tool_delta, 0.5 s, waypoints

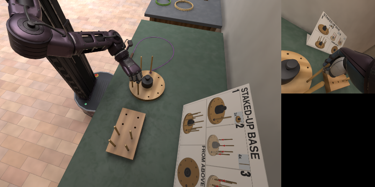R -9 486 365, 19 96 -19, 64 -27 -72, 0, tips 13 31 104, 20 44 105, 6 44 105, -8 34 51, -18 34 46. Base. Camera 628, 1 86 52, 100 -1 0

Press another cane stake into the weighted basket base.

R500499502500500500499t500504499i499497499m500498499r500499501l500500500 B500500500
